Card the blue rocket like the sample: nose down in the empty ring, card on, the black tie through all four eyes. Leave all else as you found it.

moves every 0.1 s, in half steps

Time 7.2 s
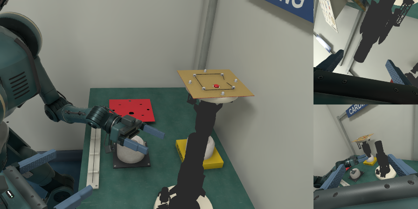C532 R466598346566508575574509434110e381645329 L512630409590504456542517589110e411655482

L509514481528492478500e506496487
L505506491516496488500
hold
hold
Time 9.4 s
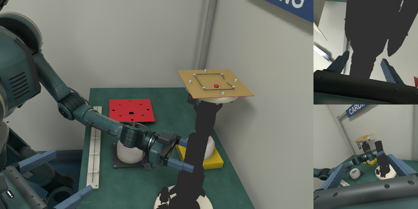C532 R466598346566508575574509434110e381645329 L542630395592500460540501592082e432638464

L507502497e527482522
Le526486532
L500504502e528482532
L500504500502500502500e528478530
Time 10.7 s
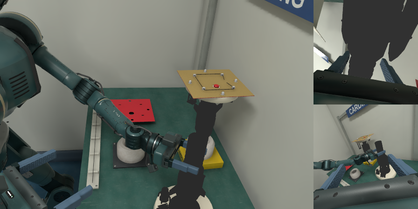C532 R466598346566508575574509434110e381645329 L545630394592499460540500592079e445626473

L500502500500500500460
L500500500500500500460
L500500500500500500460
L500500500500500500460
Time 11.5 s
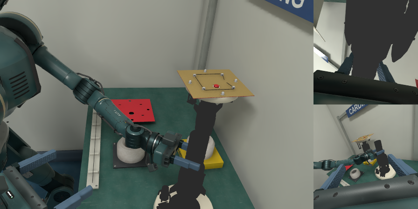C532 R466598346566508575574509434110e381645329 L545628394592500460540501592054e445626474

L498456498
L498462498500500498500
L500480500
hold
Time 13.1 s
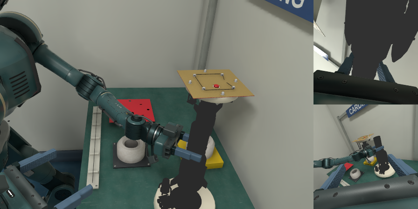C532 R466598348566508575574509434110e381645331 L544621395592500460540500592054e447623476

B501522500
B501527500
B501529500
B501528500
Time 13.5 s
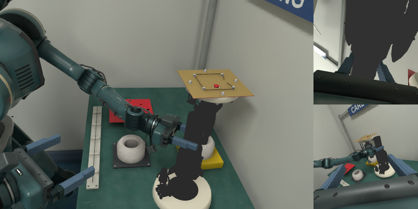C532 R465598360566508575574509434110e380645342 L543621408592500460540500592054e446623487

B501524500
B501518499
B500509499
hold
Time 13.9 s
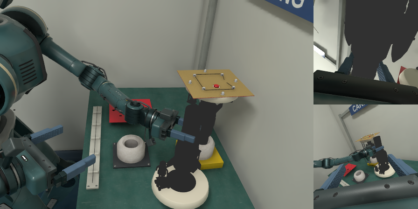C532 R464598367566508575574509434110e379645350 L542621414592500460540500592054e445623496

L498500498
hold
hold
hold
hold
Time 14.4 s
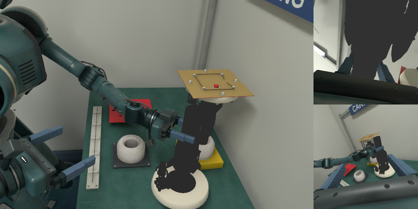C532 R464598366566508575574509434110e379645349 L542621414592500460540500592054e445623495

L486488498508492499500
L470476498520482499500
L454468497532474501500
L445464500542470500500
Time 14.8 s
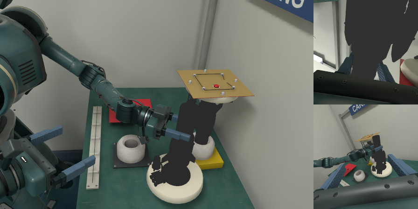C532 R464598366566508575574509434110e379645349 L536617414596506472528486595054e446622494

L443466506549472499500
L448472513551474499500
L451478517553476500500
L455484520552478502500e509476483
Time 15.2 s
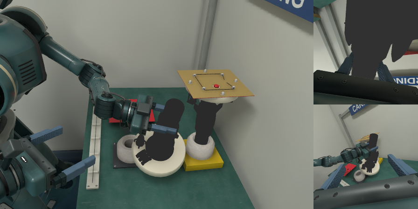C532 R464598366566508575574509434110e379645349 L524611416599513496510451587054e447618490

L460492525554482502500
L465498529556486504500
L469502534558488504500
L471506536558488506500
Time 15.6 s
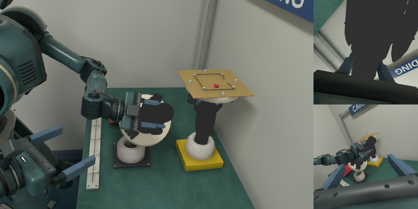C532 R464598366566508575574509434110e379645349 L516611422598514513503420560054e449614489

L472510536558490506500
L474514539557492508500e510482514
L478518541557492510500
L480518542559494511500
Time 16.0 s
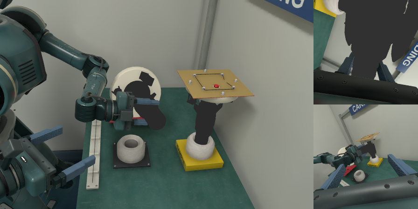C532 R464598366566508575574509434110e379645349 L510614430596512526506403522054e450611492

L480524542559494513500
L480524542557494514500
L482528544557494514500
L481528546558492517500
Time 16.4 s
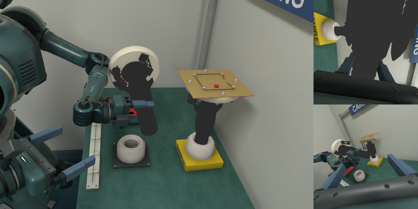C532 R464598366566508575574509434110e379645349 L506619439594508533516403480054e452609496

L482530544558492519500e493524519
L479528545562492519500e476562523
L477530549566490522490e466576523
L480534544563492523490e464566523
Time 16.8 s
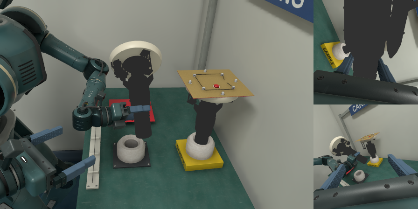C532 R464598366566508575574509434110e379645349 L502626449591505541529422445057e448620502

L482538544559492523490e466556523
L482538544557492522500e468548524
L482540542553492522500e468544524
L482542542551492524500e466540525
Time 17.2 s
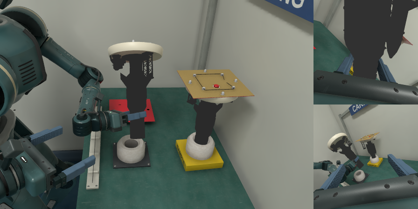C532 R464598366566508575574509434110e379645349 L498635459587502549545458421056e440631507

L480542544551492526500e466538525
L480542540547492525500e466534523
L486548530536494519500e466532513
L491548517521496511500e465532505
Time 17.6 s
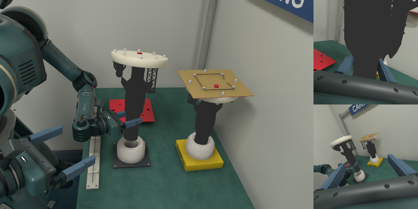C532 R464598366566508575574509434110e379645349 L494645467584500554554495416056e433639511

L495542507e466530497
L498530500502500502500e473524494
L500514498e484514496
hold
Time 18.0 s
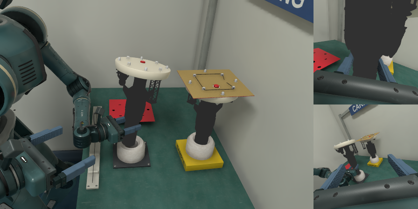C532 R464598366566508575574509434110e379645349 L493652468584501555555500416056e427644511

hold
L500498500505500497500
L500496498507500495500e492504497
L501494496509500491490
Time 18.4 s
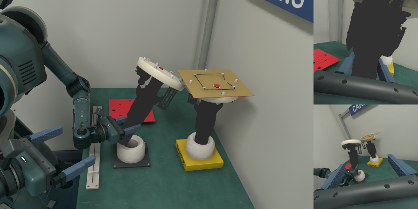C532 R464598366566508575574509434110e379645349 L493652468583498555555501417054e426645510

L499492496514500490490e491506493
L500492498516500490490e491508495
L498492498516500490500e493506493
L498492498514498490500e493504491
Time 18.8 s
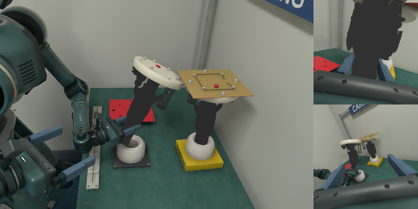C532 R464598366566508575574509434110e379645349 L493651467582486555556506417054e425646508

L499494496511498492500e493504491
L499494496511500492500
L498494498509500491500e492506497
L500494500
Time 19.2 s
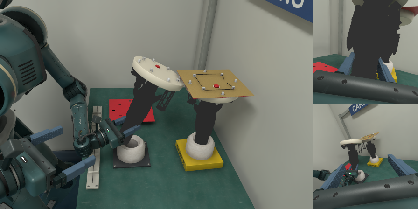C532 R464598366566508575574509434110e379645349 L493650467581479554557510419054e423647507

L500496500503500496500
hold
hold
L494498499
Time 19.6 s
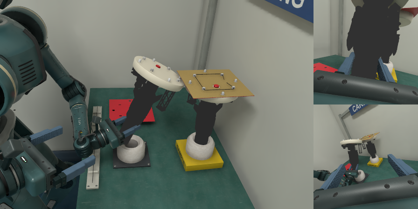C532 R464598366566508575574509434110e379645349 L493650467581478554557510419054e423648507

L488498498501500496500e486508500
L480498497e478514499
L476498497501500494500e478512499
L482500497501500492500e482510499
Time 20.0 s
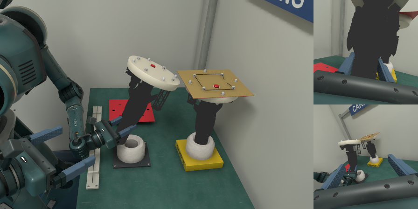C532 R464598366566508575574509434110e379645349 L488650466580475554557508419054e419650507

L492498501501500492500e488506500
L502496502503502490500e492504501
L507494505504502486500
L511494506502502486500e498502498
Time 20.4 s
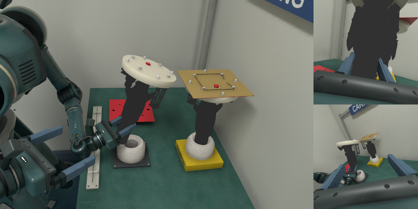C532 R464598366566508575574509434110e379645349 L489649467578467553557505418054e417651506

L514494504502502488500e497502495
L518498505501500490500e497502493
L519498507501500492500e501500494
L519500507501502494500
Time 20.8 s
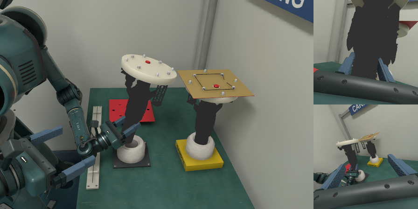C532 R464598366566508575574509434110e379645349 L493649468576461552557502418054e417651505

L519500507501502494500
L517498507503500496500
L512498504503500496500
L506500501500500498500
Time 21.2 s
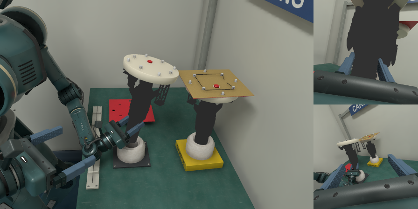C532 R464598366566508575574509434110e379645349 L496649469575458551557502418054e418650505

hold
L500498500
hold
hold
L500504500
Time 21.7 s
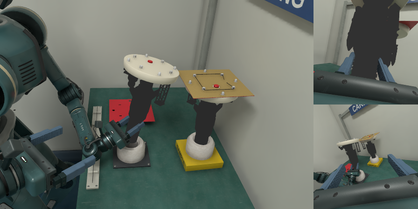C532 R464598366566508575574509434110e379645349 L496649469575459551557501418054e419650504

L500508500
L500510500
L500510500
L500510500
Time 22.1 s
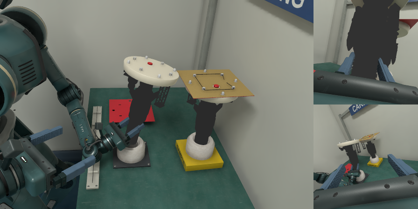C532 R464598366566508575574509434110e379645349 L496651469575459551557501418054e418650503

L500510500
L500510500
L500510500
L500510500
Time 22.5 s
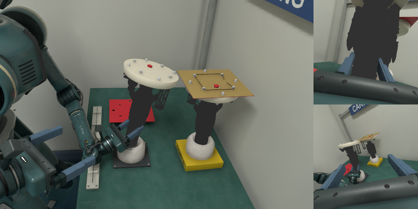C532 R464598366566508575574509434110e379645349 L496653469575459551557501418054e418650502

L500508500
L496506497498500502500
L494504497495502505500
L493502495493504505500
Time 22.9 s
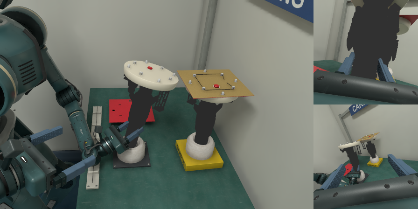C532 R464598366566508575574509434110e379645349 L496655469577461551556501417054e417651502

L489504494493504505500
L487506492493502507500
L485510492494502511500
L500500500500500498500
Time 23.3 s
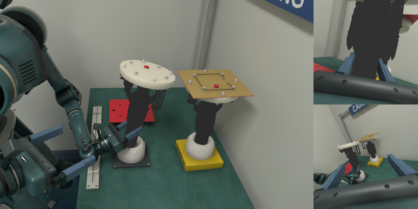C532 R464598366566508575574509434110e379645349 L495654468579466552554499416054e416652504

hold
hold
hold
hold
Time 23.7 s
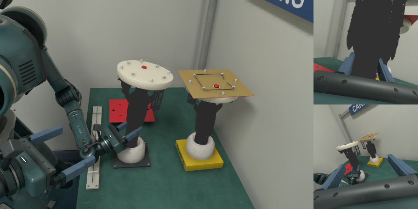C532 R464598366566508575574509434110e379645349 L495655468578464551555499416054e416651503

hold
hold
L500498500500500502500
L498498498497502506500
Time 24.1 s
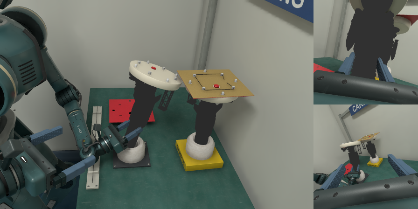C532 R464598366566508575574509434110e379645349 L495655468578464551555499416053e416651503

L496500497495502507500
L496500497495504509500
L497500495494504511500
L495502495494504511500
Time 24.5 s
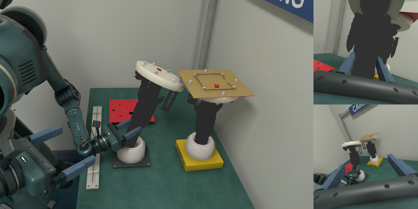C532 R464598366566508575574509434110e379645349 L494654468581472552553498416053e415652505

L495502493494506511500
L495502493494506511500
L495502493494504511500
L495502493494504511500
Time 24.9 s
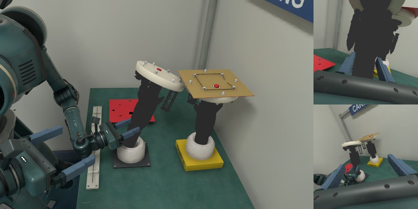C532 R464598366566508575574509434110e379645349 L493655467584482551551498414053e413653507

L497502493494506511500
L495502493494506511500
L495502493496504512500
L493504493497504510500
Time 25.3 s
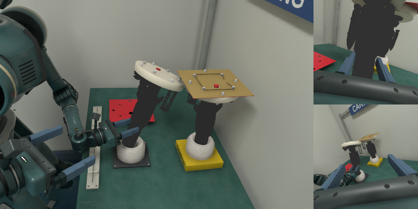C532 R464598366566508575574509434110e379645349 L492655467586490549549499413053e412654508

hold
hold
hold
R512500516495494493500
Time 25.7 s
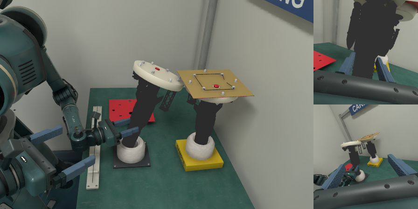C532 R464598366566508575574509434110e379645349 L492655467587492549549499413053e411654508

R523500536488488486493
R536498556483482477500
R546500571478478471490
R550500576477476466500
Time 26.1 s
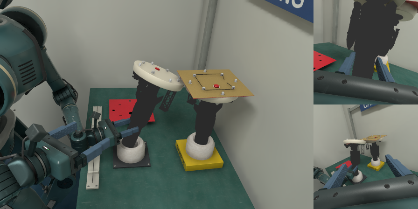C532 R471598378557508582582489444098e388645347 L492655467587492549549499413053e411654509

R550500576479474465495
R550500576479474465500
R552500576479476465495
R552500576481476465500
